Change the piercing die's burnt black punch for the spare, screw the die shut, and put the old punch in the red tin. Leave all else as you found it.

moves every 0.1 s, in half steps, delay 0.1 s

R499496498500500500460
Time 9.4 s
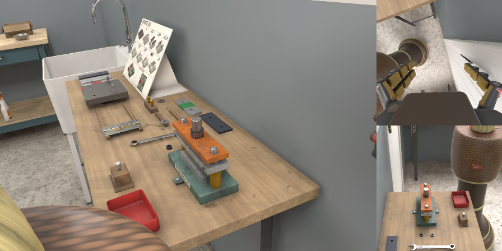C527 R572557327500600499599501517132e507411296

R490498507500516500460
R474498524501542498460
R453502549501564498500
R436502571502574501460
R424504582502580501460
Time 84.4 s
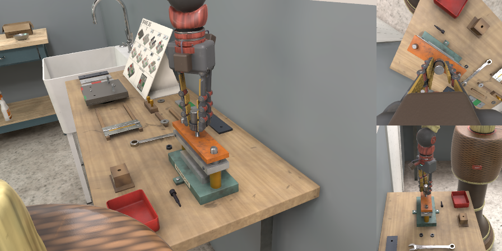C527 R499581413500600500412500548030e479432347

R497496497
hold
hold
hold
hold
R497494497
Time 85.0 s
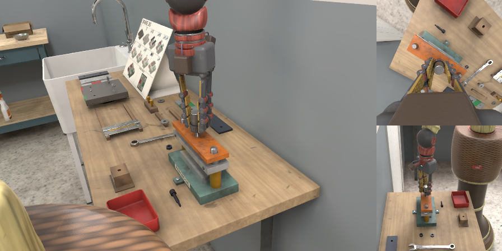C527 R499581413500600500412500548030e479432347

hold
hold
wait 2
R499498498
R499502498
R499506498
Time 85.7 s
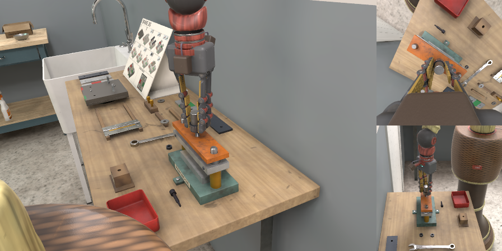C527 R498581413500600500412500548030e479432347

R499508498
R499510498
R499508498
R499504498
hold
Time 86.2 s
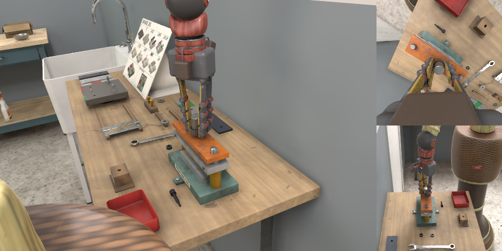C527 R499583413500600500412500548030e480433349

hold
R499500498500546500500
R499500498500592500500
R499502498500620500500
R497502497500622500500
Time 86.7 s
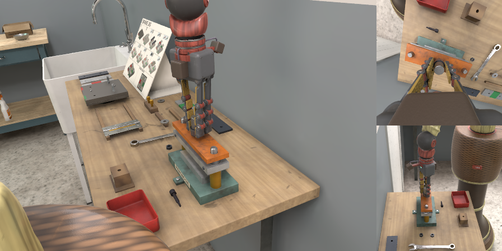C527 R499584413500600500446500584030e480434349

R497502497502622501500
R497502497502622501500
R497500497500622500500
R497500497501622502500
R497500497501622502500
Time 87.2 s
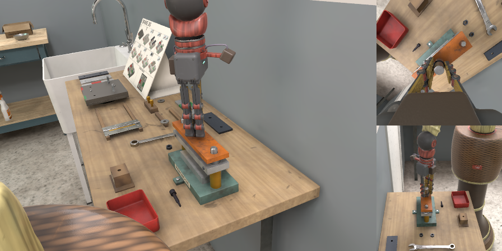C527 R499584413500600500546500589030e480434349

R497500497501622502500
R497500497500622500500
R496500499500622500500
R496500499499622502500
R496500499501622502500
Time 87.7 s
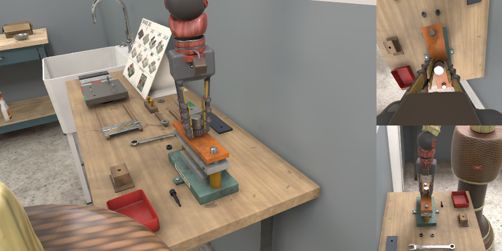C527 R499584413500600500600500505030e480434349

R498500499501622502500
R498500499501622502500
R498500499501622502500
R498500499502622501500
R498500499502622501500
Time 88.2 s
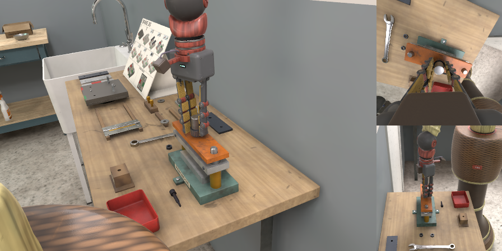C527 R499584413500600499554499416030e480434349

R498500499502622501500
R498500499502622501500
R499500498502622501500
R499500498502622501500
R499500498502622501500
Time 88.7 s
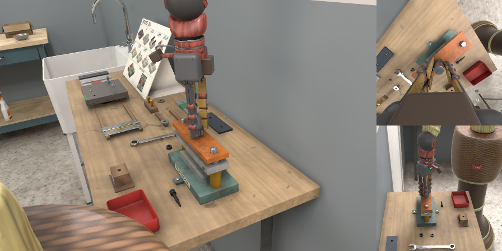C527 R498584413500600499454499411030e480434349

R499500498502622501500
R499502498502622501510
R499502498502622501500
R499502498500614500500
R499502498500576500500
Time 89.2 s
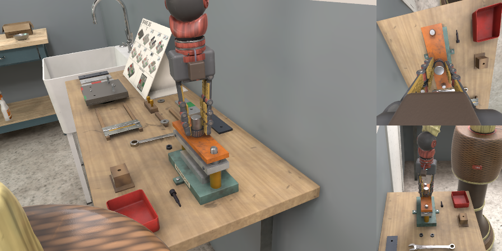C527 R498585413500600500400500494037e480434349

R499496498500524500500
R499494496500460500500
R499494496501410498500
R499494498502384499500
R497496497500380500500
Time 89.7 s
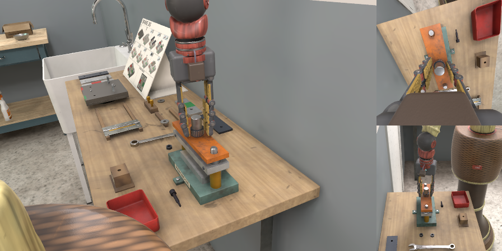C527 R499584413500600500409500458041e480434349

R499496498500380500500
R499496498500380500500
R499496498500380500500
R499496498501378498500
R499496498501378498500
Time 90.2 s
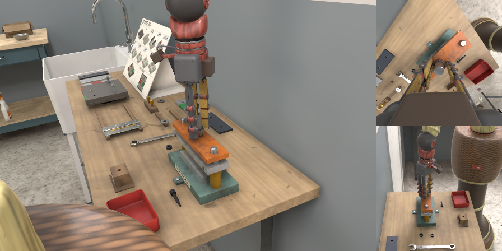C527 R499584413500600500491500400041e480434349

R499496498500380500500
R499496498500380500500
R499496498500380500500
R499494498501380498500
R498494499501380498500
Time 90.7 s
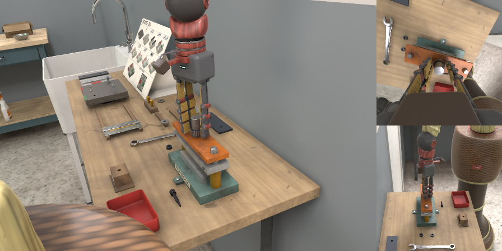C527 R499584413500600500581500442041e480434348

R499496498500380500500
R499496498500380500500
R499496498500380500500
R499496498501378498500
R497496497501378498500
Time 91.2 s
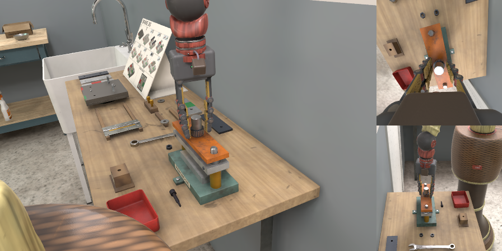C527 R499584413500600500591500541041e480434348

R497496497501380498500
R499496498500380500500
R499496498500380500500
R499496498500380500500
R499496498501380498500
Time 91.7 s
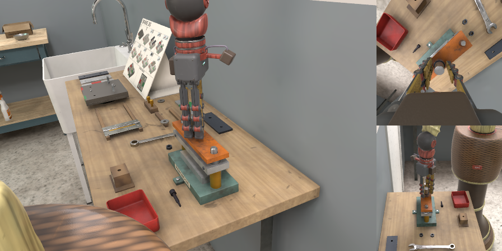C527 R499584413500600500510500600041e480434348

R499496498501380498500
R499494498500380500460
R499494498500380500500
R499496498500388500500
R497496497500426500500
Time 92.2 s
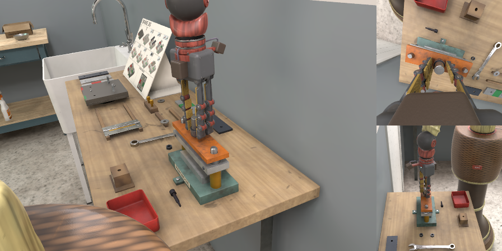C527 R499584413500600500420500560037e480434348

R497496497500468500500
hold
hold
hold
hold
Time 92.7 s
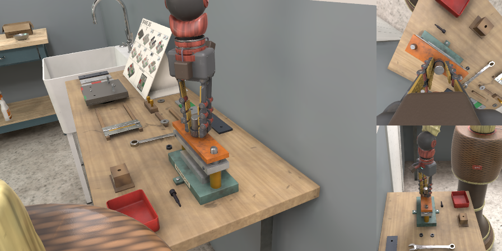C527 R499584413500600500412500548031e480433348

R499496498502548501500
R499496498502594501500
R499496498500618500500
R499496498499620502500
R499496498499620502500
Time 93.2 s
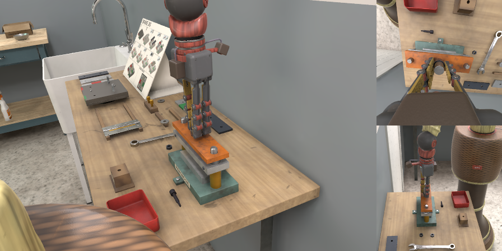C527 R499584413500600500465500594030e480433348

R499496498500620500500
R499496498500620500500
R499496498500622500500
R499496498502622501500
R499496498502620501500
